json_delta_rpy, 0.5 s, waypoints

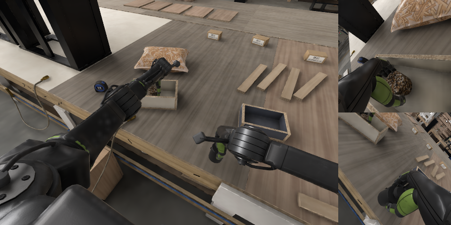R 434 36 126, 0 0 -100, 94 35 0, 42, tips 17 19 125, 20 76 126, 4 75 126, -12 69 122, -28 71 109. L 662 460 63, 0 1 -100, -34 -94 0, 68, tips 15 -5 125, 21 -88 125, 4 -88 125, -12 -88 122, -28 -90 109. Camera 94 41 613, 60 34 -72, 49 -87 0

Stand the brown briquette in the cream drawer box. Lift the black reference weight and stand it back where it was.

{"right": {"position": {"x": 0.1, "y": 0.4, "z": -2.1}, "rotation": {"roll": 0.1, "pitch": 0.0, "yaw": 0.0}, "grip": 0.28, "thumb": {"thumb_x": 1.0, "thumb_y": 30.0, "thumb_z": -9.0}, "index": {"index_x": -0.9, "index_y": -19.3, "index_z": -4.1}, "middle": {"middle_x": 0.8, "middle_y": -11.1, "middle_z": -3.5}, "ring": {"ring_x": 0.0, "ring_y": -0.1, "ring_z": 0.0}, "little": {"little_x": 0.2, "little_y": 0.5, "little_z": 0.0}}, "left": {"position": {"x": -0.2, "y": 0.4, "z": 10.2}, "grip": 0.73, "thumb": {"thumb_x": 0.1, "thumb_y": 0.5, "thumb_z": 0.0}, "index": {"index_x": 0.0, "index_y": -1.0, "index_z": 0.0}, "middle": {"middle_x": 0.0, "middle_y": -1.0, "middle_z": 0.0}, "ring": {"ring_x": 0.0, "ring_y": -2.0, "ring_z": 0.0}, "little": {"little_x": 0.1, "little_y": -0.3, "little_z": 0.6}}}
